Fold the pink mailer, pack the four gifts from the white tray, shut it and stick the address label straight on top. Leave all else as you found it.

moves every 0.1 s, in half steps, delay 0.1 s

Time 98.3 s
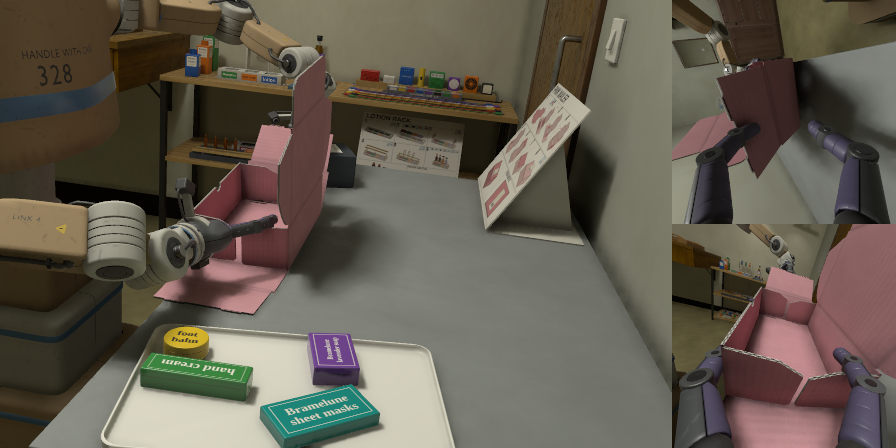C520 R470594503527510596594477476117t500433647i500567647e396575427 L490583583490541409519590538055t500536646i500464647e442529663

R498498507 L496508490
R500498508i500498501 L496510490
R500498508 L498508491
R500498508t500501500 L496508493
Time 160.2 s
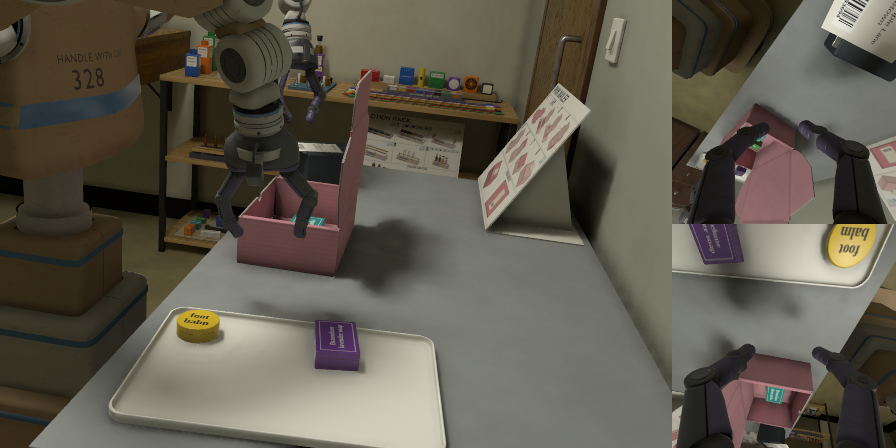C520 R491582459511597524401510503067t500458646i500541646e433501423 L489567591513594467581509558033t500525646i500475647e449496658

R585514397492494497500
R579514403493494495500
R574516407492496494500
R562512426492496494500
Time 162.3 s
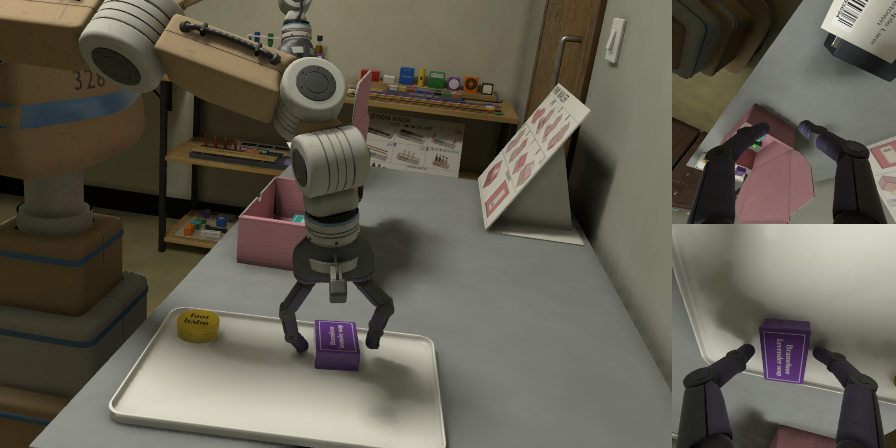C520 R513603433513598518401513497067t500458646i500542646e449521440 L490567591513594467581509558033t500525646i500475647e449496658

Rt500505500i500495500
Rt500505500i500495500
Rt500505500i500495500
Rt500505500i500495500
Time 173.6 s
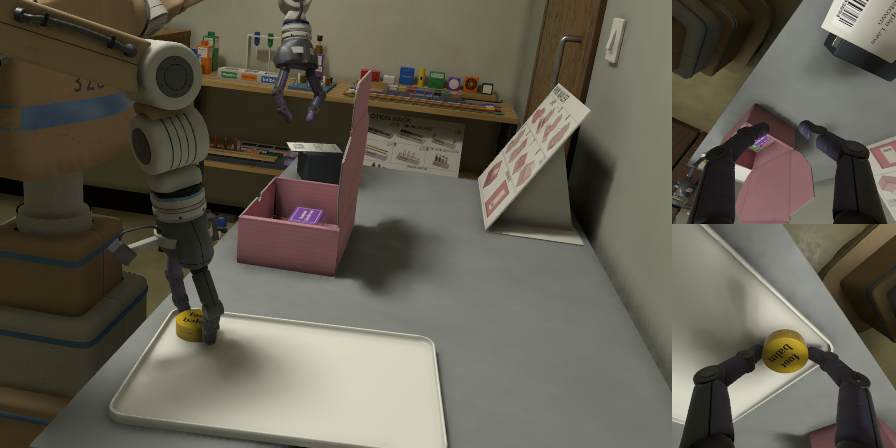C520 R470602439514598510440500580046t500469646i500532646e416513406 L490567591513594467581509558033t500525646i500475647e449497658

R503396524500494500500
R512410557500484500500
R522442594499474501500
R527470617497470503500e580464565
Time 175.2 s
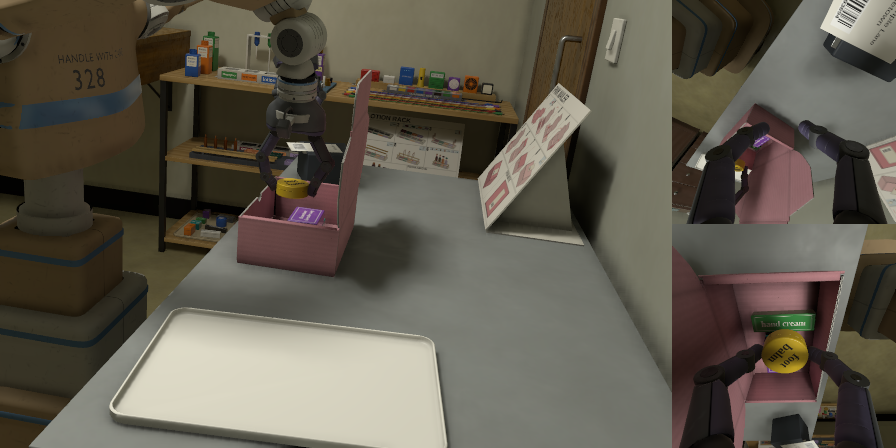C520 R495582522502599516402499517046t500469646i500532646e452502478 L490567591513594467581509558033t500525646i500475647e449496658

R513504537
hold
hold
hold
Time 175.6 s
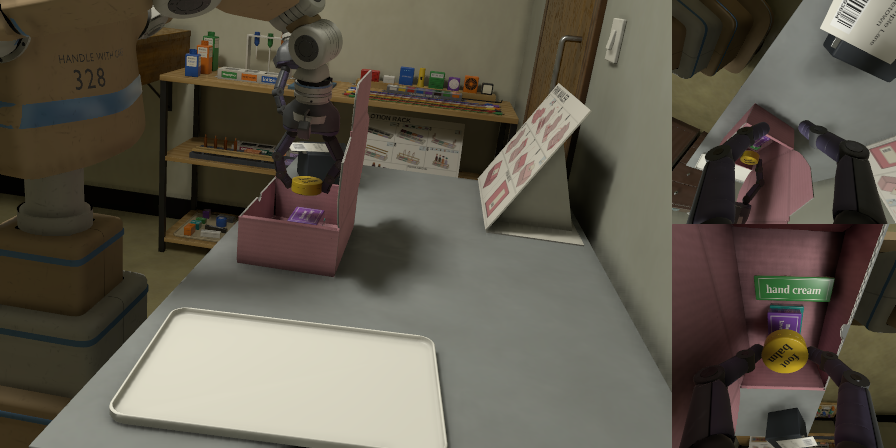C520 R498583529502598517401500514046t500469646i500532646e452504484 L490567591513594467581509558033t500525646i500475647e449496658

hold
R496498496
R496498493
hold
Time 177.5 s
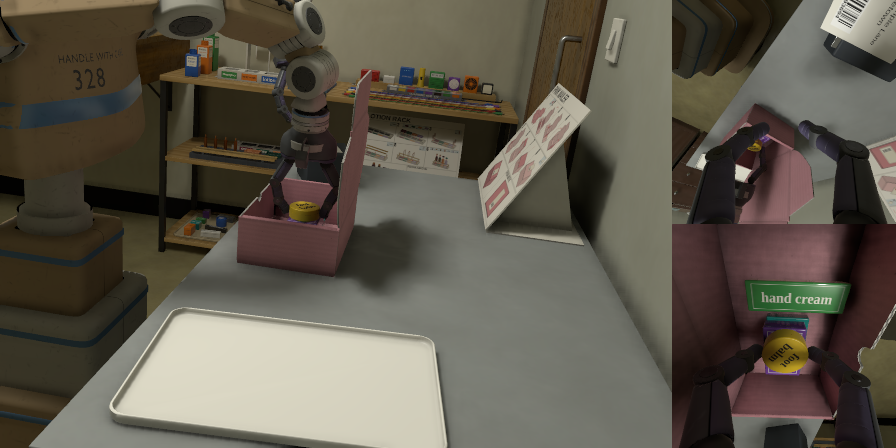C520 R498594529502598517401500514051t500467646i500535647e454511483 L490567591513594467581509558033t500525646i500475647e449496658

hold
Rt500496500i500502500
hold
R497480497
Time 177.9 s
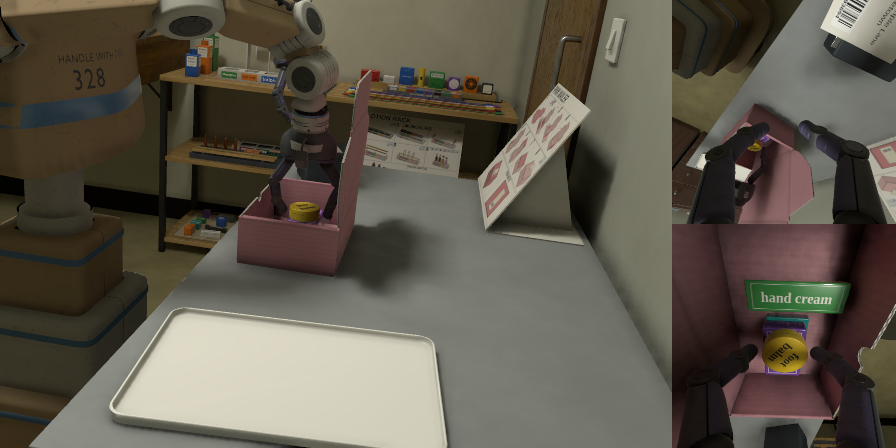C520 R498594529502598517401500514061t500461646i500539647e454511483 L490567591513594467581509558033t500525646i500475647e449496658

R497448497
R490426477503502500500e491448470
R475422441509504498500
R464436402517506495500
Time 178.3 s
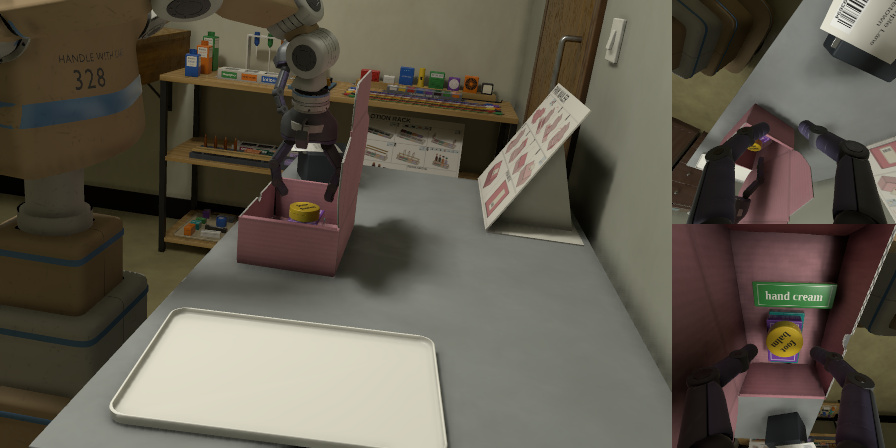C520 R496582524504598520401501515061t500461646i500539647e452501474 L490567591513594467581509558033t500525646i500475647e449496658

R458456384526510493500
R455468375531512493500
R454472374534514493500
R457466371534514493500e402530329
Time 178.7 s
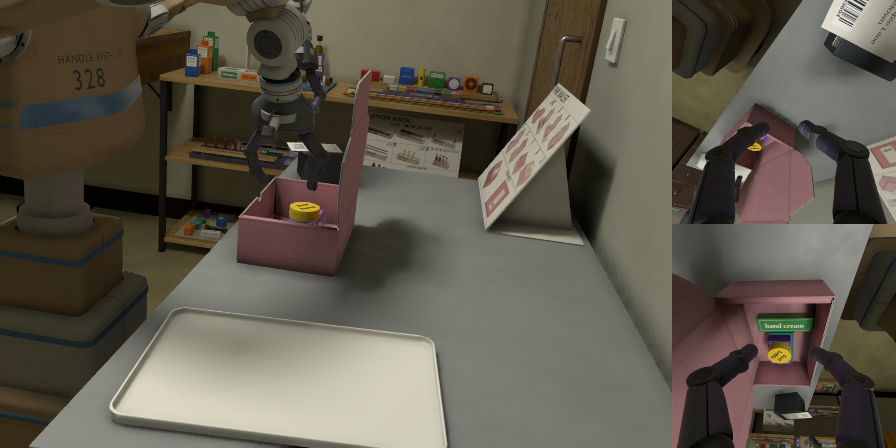C520 R488574500512592538403503524061t500461646i500539647e442502434 L490567591513594467581509558033t500525646i500475647e449496658

R465458377534512493500e391528361
R472452376537510493500e382534381
R476450377536510494500e386534409
R481460406527508497500
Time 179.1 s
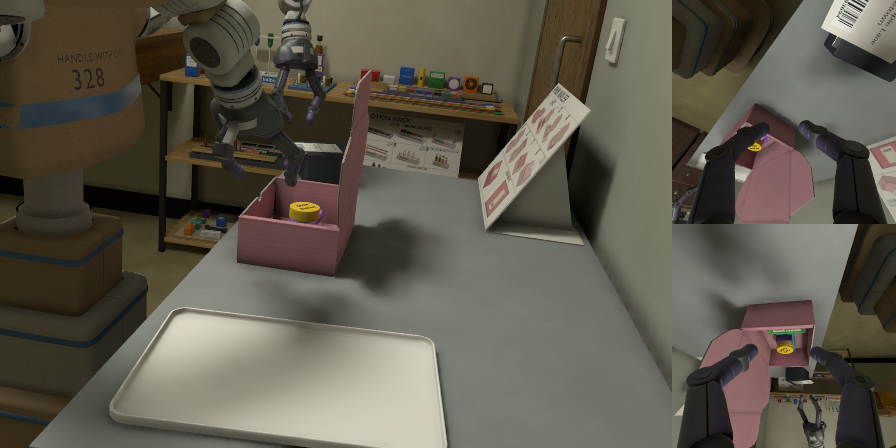C520 R483565476521578558405502532061t500461646i500539647e418508408 L489567591513594467581509558033t500525646i500475647e449496658

R488478451516504499500
R496492490
R500498503
hold
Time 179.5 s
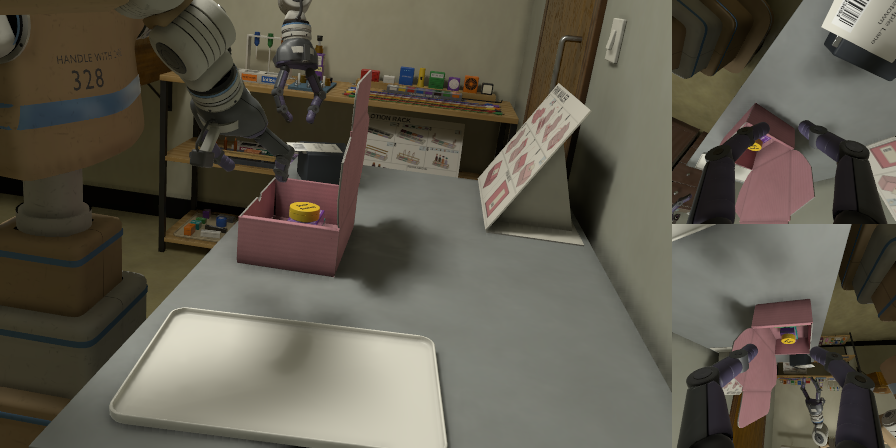C520 R481562469523574563406500534061t500461646i500539647e412510405 L490567591513594467581509558033t500525646i500475647e449496658

hold
hold
R498498504
hold
hold
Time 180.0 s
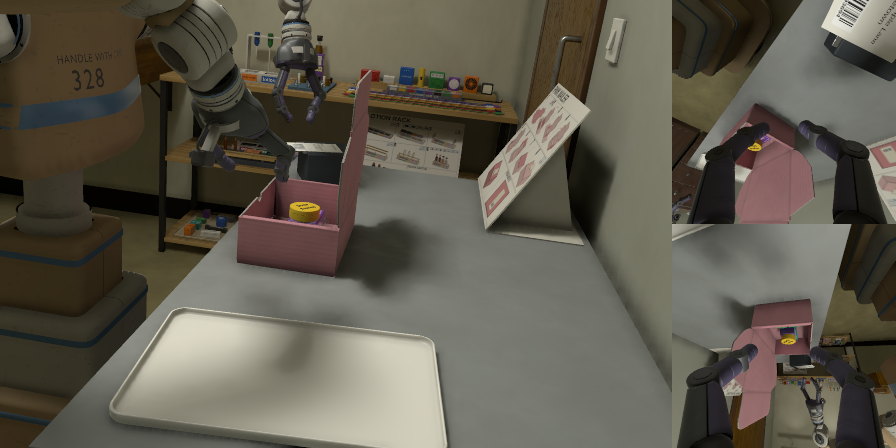C520 R481562470523574563406500534061t500461646i500539647e412510405 L490567591513594467581509558033t500525646i500475647e449496658

hold
R522488504t500506500i500494500 L529484484490516495500
R549478506t500512500i500488500 L562470467482530492500
R566474510t500512500i500488500 L581466461478536488500
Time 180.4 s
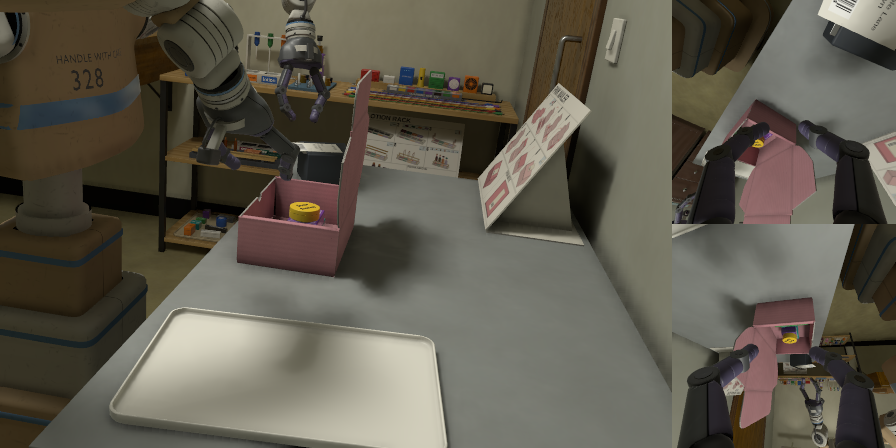C520 R486561470522574563406500534051t500466646i500534647e417509407 L495564587511591461587510549033t500525646i500475647e451497656

R566474510t500503499i500496499 L582466459475538485500
R560474509t500508498i500488497 L575464460474536483500
R560474509t500503499i500495499 L575462460475536482500
R562474508t500509498i500488497 L577464459477534481500
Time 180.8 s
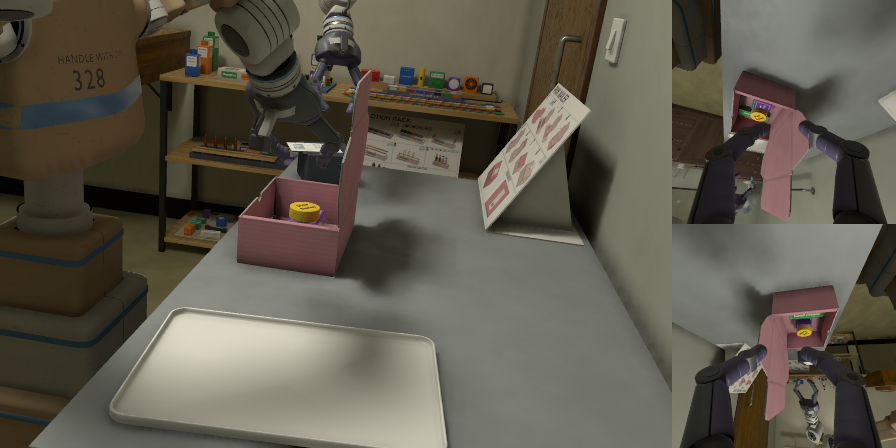C520 R500556472522574563406499534031t500475645i500523645e427505416 L512557578507582443597507522033t500525646i500475647e458498649

R559474508t500498501i500502501 L575466460477532481500
R535482506t500498502 L546478476485520487500
R511490503i500506502 L514488492
L497494500497500497500
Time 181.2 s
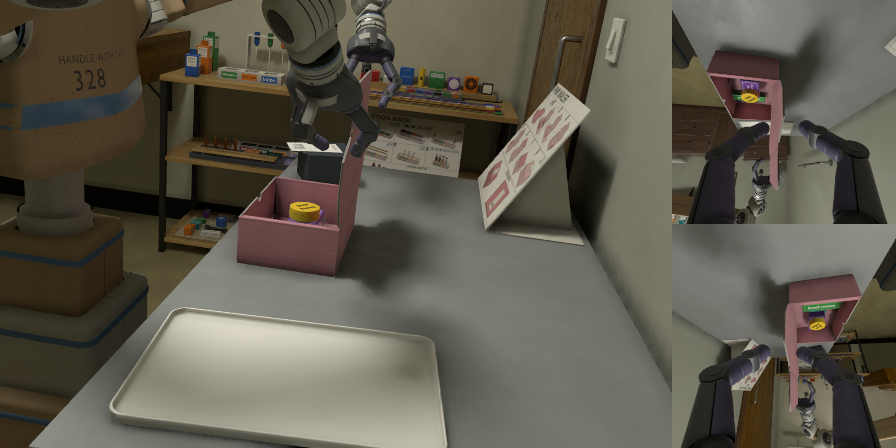C520 R509553473522574563406500534033t500474646i500524646e434502423 L522553573504575434600500506033t500525646i500475647e463498641

hold
hold
hold
hold
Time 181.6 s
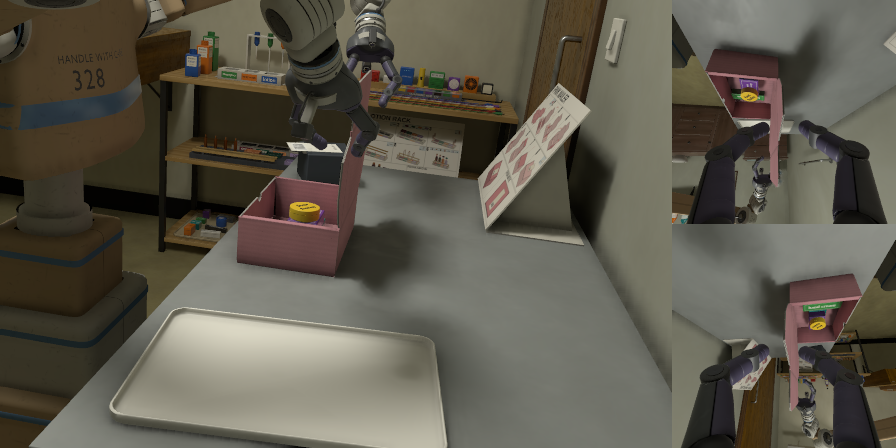C520 R508553473523574563406500534034t500474647i500525646e434502423 L522553573505574433600500506033t500525646i500475647e463499641

hold
L499498501
L499498501
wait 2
R501518518t500506499i500496500 L495518483t500496500i500505500
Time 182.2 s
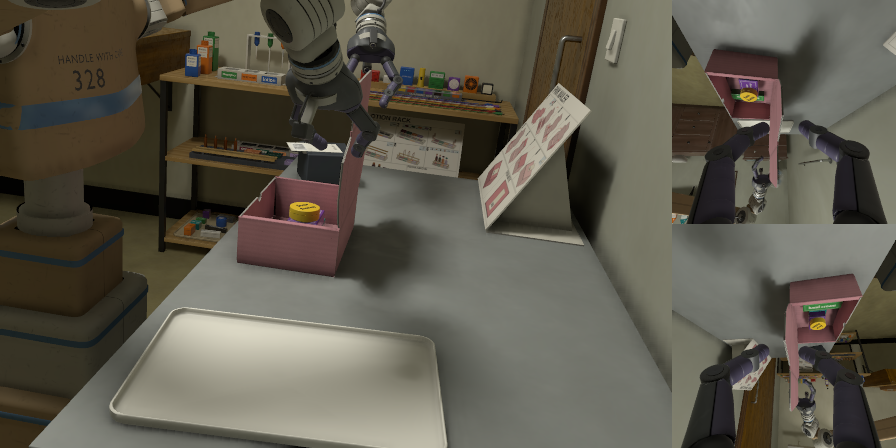C520 R508553473523574563406500534034t500474647i500525646e434502423 L523553573505574433600500507033t500525646i500475647e463499641

R504536534 L496536466
R504540537t500506499i500495500 L494540462t500496500i500505500e516518482
R502532531500502500500t500505500i500495500 L496532469t500496500i500505500
R499522523t500504500i500496500 L492522477500500500500t500496500i500505500
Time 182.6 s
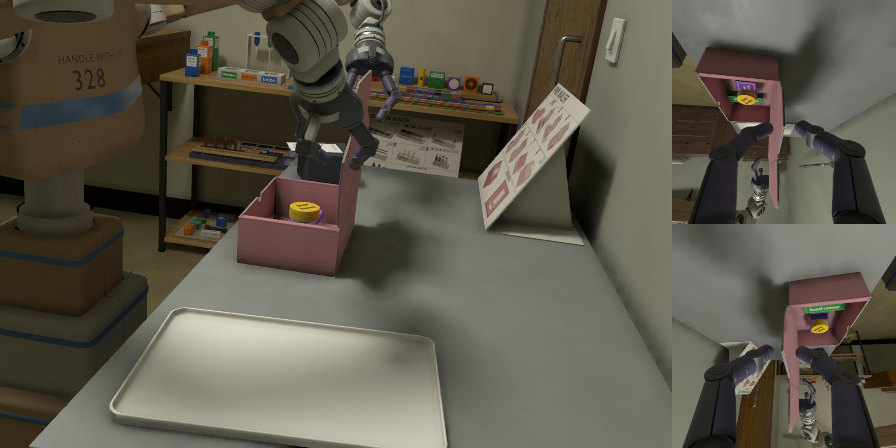C520 R510560480523574563406500534022t500481646i500520646e436506424 L522560566504575433600500506023t500521646i500481647e466502639

R498514515t500504500i500495500 L494514484t500496500i500505500
R498508510t500504500i500495500 L496506490t500496500i500505500
R495504507t500504500 L496502496t500496500i500505500
R493500504499504499500t500504500i500495500 L492500500500496497500t500496500i500505500
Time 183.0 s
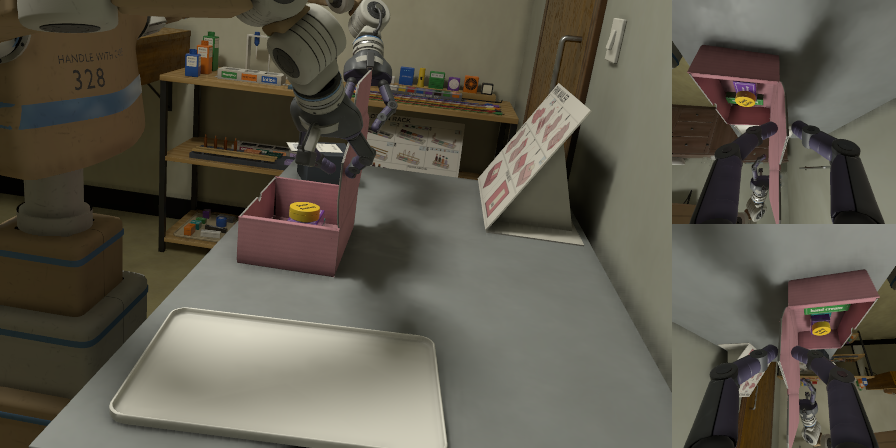C520 R510563482523574563406500535012t500486646i500515646e437508424 L522563564504575434600500507013t500516646i500486647e467503639

R486498502499510496500t500504500i500495500 L484500501500490494500t500496500i500505500
R476498506496522496500t500504500i500495500 L476498500503476494500t500496500i500505500
R468498510493536498500t500499500i500495500 L469496499506464497500t500496500i500505500
R464498514492546500500i500495500 L462496497507454499500t500496500i500505500
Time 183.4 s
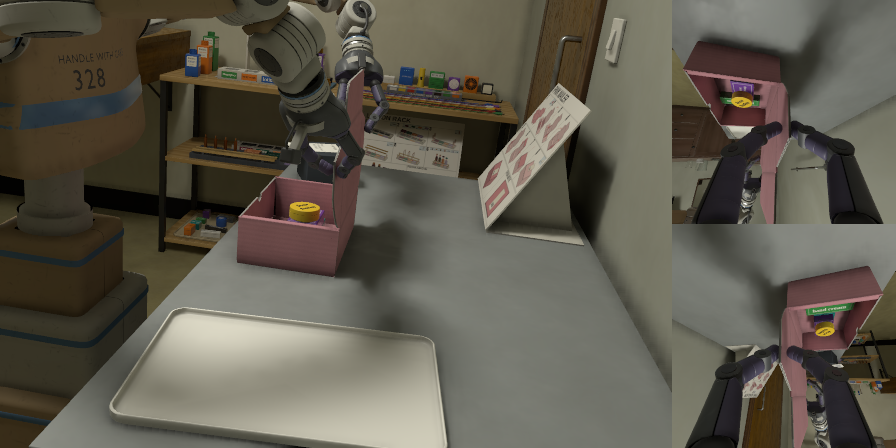C520 R506563483534576556413503549004t500489646i500509647e432509419 L518563563517576437597497522003t500511646i500492647e463504645

R462498518494552500500i500495500e485490489 L459498494507448499500t500498499i500504498
R465498524496558501500t500503499i500498499 L458498487504442499500t500493496i500511494
R466500528497562503500t500510497i500491495 L460500480503438500500t500487493i500518489
R470500536497566503500t500516494i500485491 L461500473501434501500t500484492i500519489e520458436
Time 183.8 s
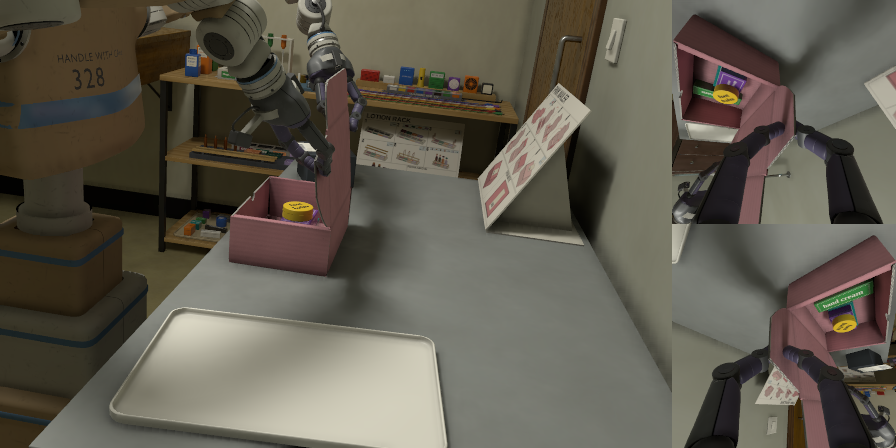C520 R500564487552578536438505579002t500487646i500505646e431506418 L511564562540578451581495558001t500512646i500495645e462501646

R473502541500572503500t500518492i500482490 L463502469500428503500i500518490e525442398
R478502544504574502500t500518492i500485492e560434618 L469502463497426503500i500516492
R483502546506576500500e549416651 L473502462496424501500
R490502542506574500500e529412667 L480502461493426501500e495442330
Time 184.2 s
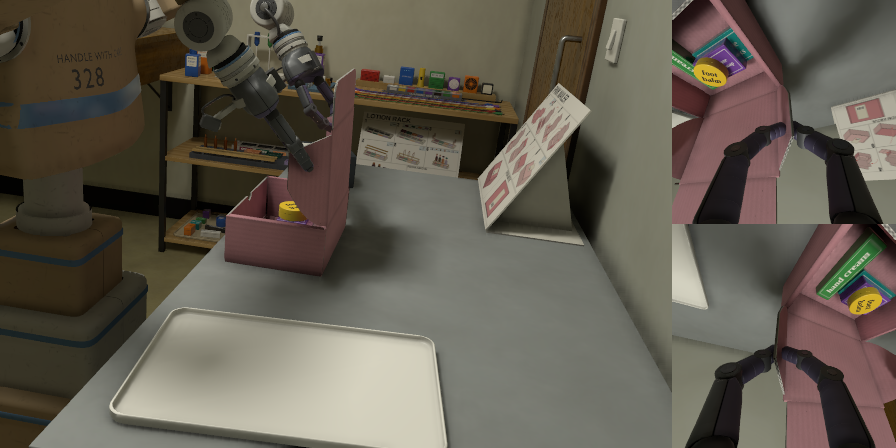C520 R496564494562578507485502599000t500490646i500503644e442493440 L505564556558578476542497591000t500510645i500496644e466489622

R494502538507570499500t500515493e511428665 L484504463493430501500e478452341
R492506532507556496500e499456632 L486506470493444498500e478476376
R488510528507538496500e493476596 L482510478493460498500
R479518519507514496500e493486545 L476518489490486498500
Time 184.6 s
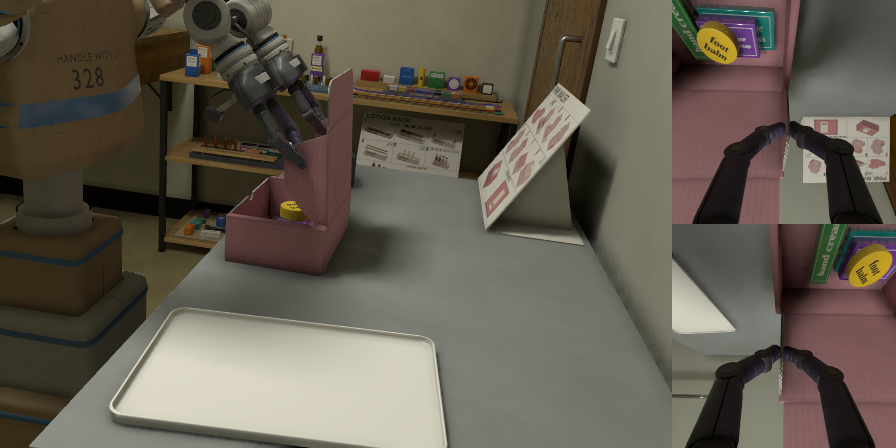C520 R494565500563576486525497597000t500490646i500504644e442482467 L502565551564577496504503600000t500510645i500496645e461482597

R471528510509492495500e499498501 L470526500490508498500
R466538504507476496500e508512471 L466536507492524497500
R463546501507468496500 L467544509493530498500
R467550500504464499500 L471548510496536498500
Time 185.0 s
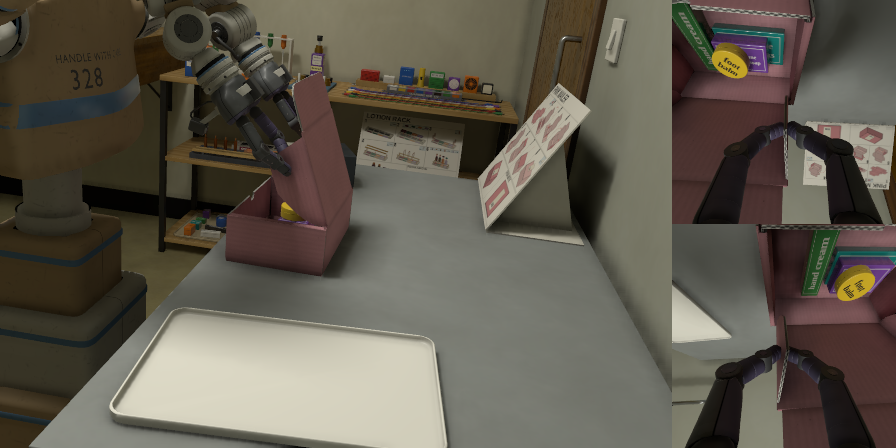C520 R488571501567574498513491599000t500491645i500505645e442483465 L495571551565574483516509598000t500509645i500495645e464486601

R470552497500460497500e525556433 L474548513499538496500
R476552495496460496500 L477548513503540494500
R481550491493464495500 L481544512506536492500t500489495i500514493
R489532494494478497500t500513494i500481490 L488526508504522496500t500494498i500508497
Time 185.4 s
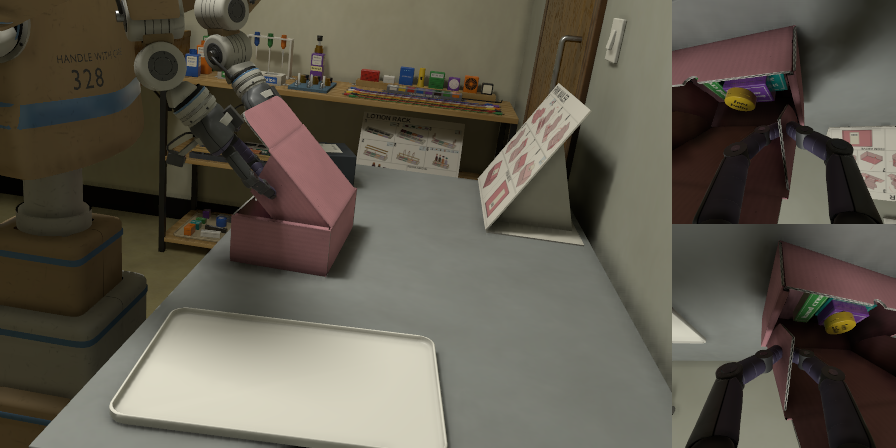C520 R483581500568572515486493599000t500492645i500506645e446493452 L491582554561572467541506591000t500509645i500495646e470496611

L494508503501508499500t500495498i500506497
R499506501
R499504501
Lt500493497i500509495
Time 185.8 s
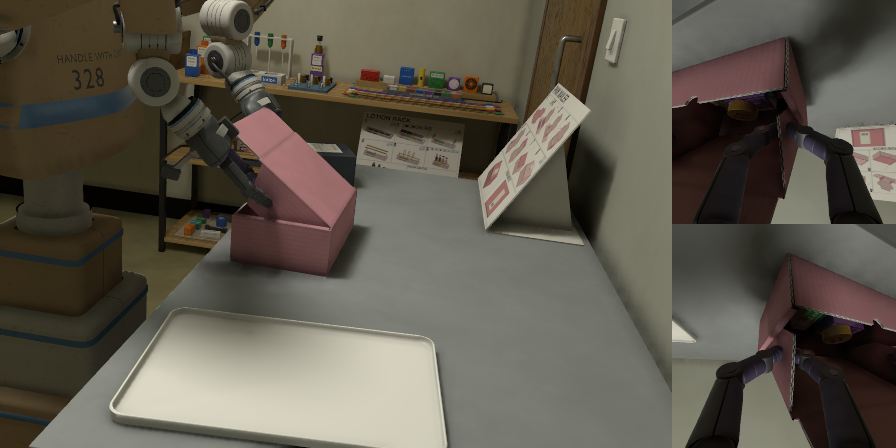C520 R483582500568571517482494598000t500492645i500506645e447495450 L491583554560572465545506589000t500510645i500494646e471498613

Rt500507497i500488494 Li500509496
Rt500501499i500498499
Rt500498500i500502500 Lt500494498i500508497
Rt500496500i500504500 Lt500492497i500510495
Rt500493500i500508500 Lt500491496i500513494
Rt500492501i500508501 Lt500490495i500515492
Lt500488495i500517491
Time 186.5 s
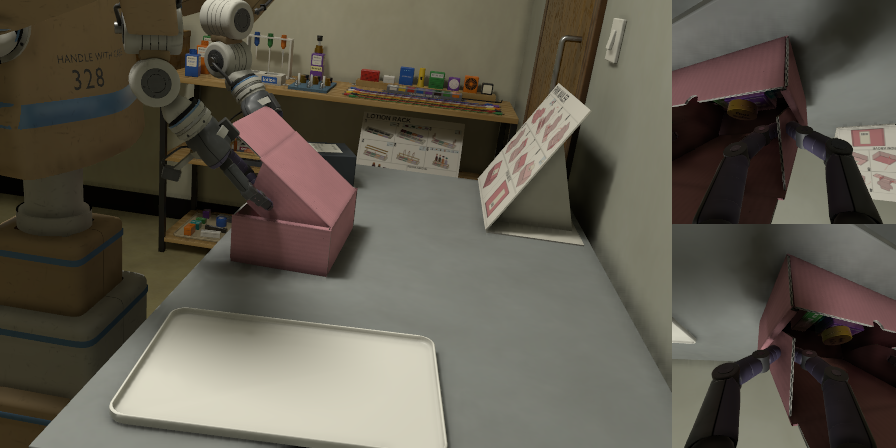C520 R483583500568572517482494598009t500486645i500512646e447496450 L491583554560572465544506589000t500509645i500494646e471498613

Rt500498501 Lt500487494i500519490
R490496498503500503500i500502500
R473492498510500510500
R455490495522500521500i500501500
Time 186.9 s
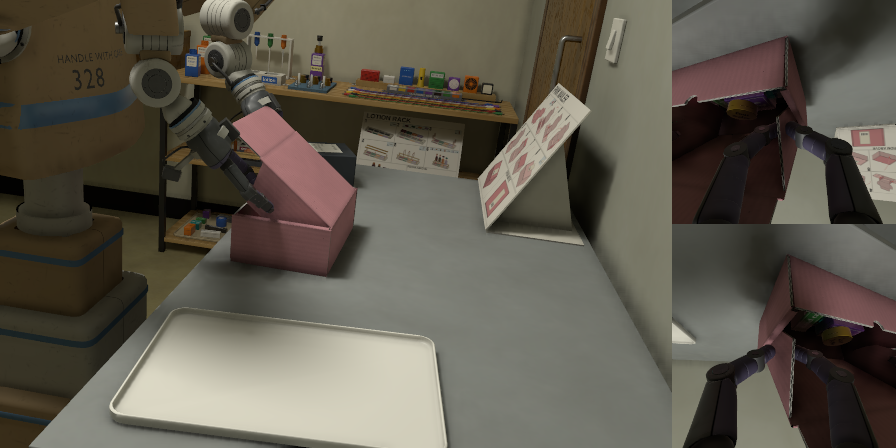C520 R482583500567572518482492598017t500482646i500516646e446495447 L491583554560572465544506589000t500509645i500494646e471497613

R447486492534500531500
R450486481542500540500
R459484464548500546500
R472482449549500544500
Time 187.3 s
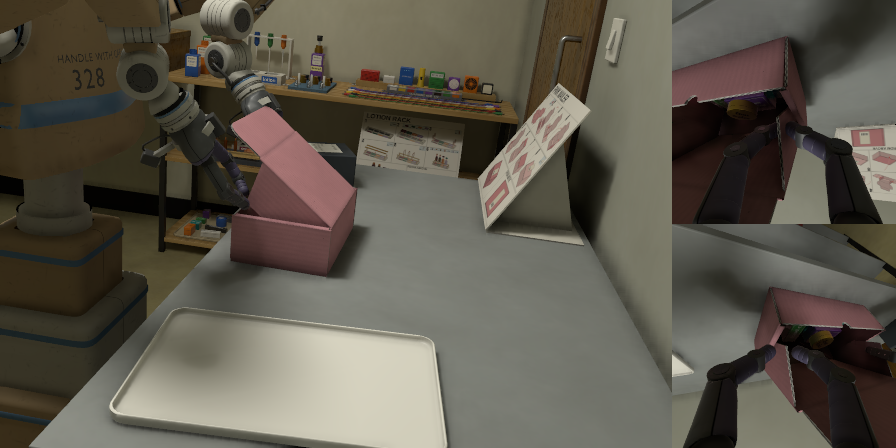C520 R472581498549580536488466593018t500482646i500517646e431503420 L491583554560572465545506589000t500509645i500494646e471498613

R484480439542500537500e384554398
R483470453527490527500e419522444
R463446496504468513500
R446428536486448499500
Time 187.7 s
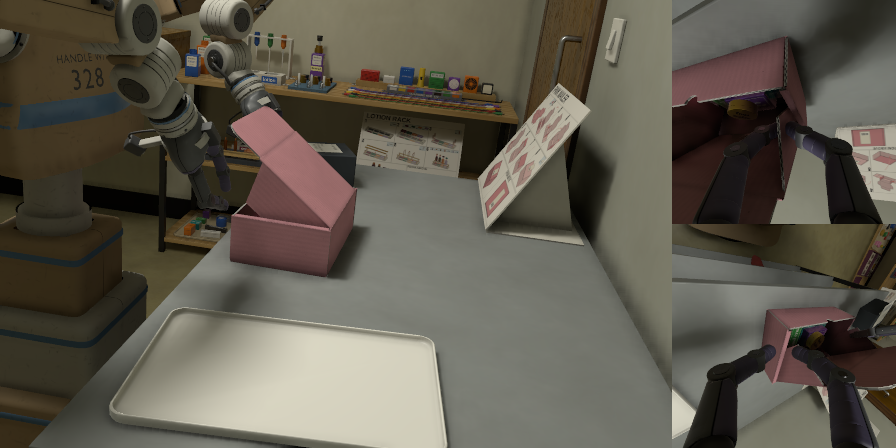C520 R467576488529577557495442581018t500482646i500517646e414508406 L491583554560572466544505589000t500509645i500494646e471498613

R437420553476438495500
R444424560476436495500
R460436578479432495500e559418582
R481452597482430495500
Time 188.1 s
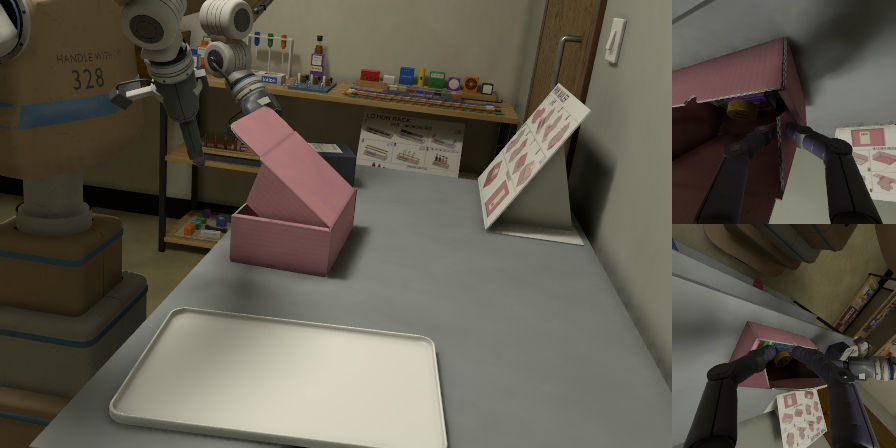C520 R455561498508585552459455579018t500482646i500517646e421493417 L491583554560572466544505589000t500509645i500494646e471498613

R500468609486430497500
R513478614490432498500
R518482614496434501500
R518484611499436501500
